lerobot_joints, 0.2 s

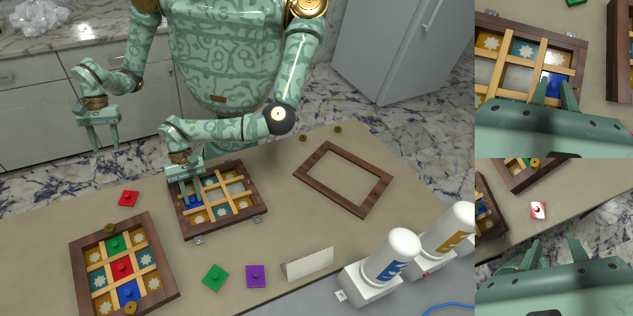R joints 15 21 -2 125 80 -134 -137, 441 -259 133, 39 16 -91, 42 -91 2, 50. L joints 61 3 -90 80 68 -122 -21, 481 26 34, 43 34 -83, 62 -78 0, 26. Torso joints 359. Base. Camera 919 288 761, -65 -18 -74, -28 96 1
{"right_j1.pos": 14.8, "right_j2.pos": 20.7, "right_j3.pos": -2.1, "right_j4.pos": 125.3, "right_j5.pos": 79.6, "right_j6.pos": -134.0, "right_j7.pos": -136.8, "right_grip.pos": 45, "left_j1.pos": 60.9, "left_j2.pos": 3.1, "left_j3.pos": -89.6, "left_j4.pos": 80.1, "left_j5.pos": 68.4, "left_j6.pos": -122.4, "left_j7.pos": -20.7, "left_grip.pos": 23, "t1.pos": 359.0, "forward.pos": 0.0, "left.pos": 0.0, "turn_left.pos": 0.0}

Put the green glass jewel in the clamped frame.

{"right_j1.pos": 14.8, "right_j2.pos": 20.7, "right_j3.pos": -2.1, "right_j4.pos": 125.3, "right_j5.pos": 79.6, "right_j6.pos": -134.0, "right_j7.pos": -136.8, "right_grip.pos": 45, "left_j1.pos": 61.8, "left_j2.pos": 3.8, "left_j3.pos": -88.5, "left_j4.pos": 82.1, "left_j5.pos": 70.4, "left_j6.pos": -124.8, "left_j7.pos": -20.0, "left_grip.pos": 34, "t1.pos": 359.1, "forward.pos": -0.1, "left.pos": 0.0, "turn_left.pos": 0.0}
